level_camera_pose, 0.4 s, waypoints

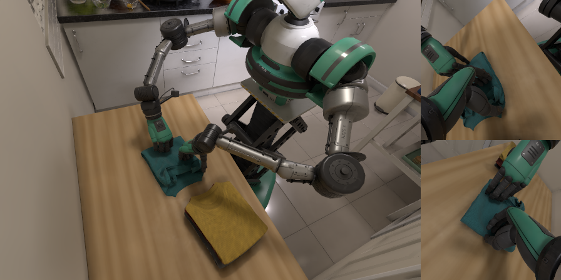R -109 685 538, -8 99 13, 57 16 -81, 11, tips 15 34 124, 21 60 125, 4 60 125, -13 57 122, -27 58 109. L 23 669 450, 12 98 -18, 58 -21 -79, 72, tips 15 -5 125, 21 -92 126, 4 -92 125, -13 -90 122, -28 -92 108. Base. Camera 1485, 8 76 64, 99 -11 0
R473671384492599513557516419011t500500500i500500500m500500500r500500500l500500500 L506667362512598482558479421072t500500500i500500500m500500500r500500500l500500500 B500500500

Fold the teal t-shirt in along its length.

R473672385492599514557516419012t500501500i500502500r500499500 L507668361512598482558479421064t500498500i500506500m500506500r500504500l500504501
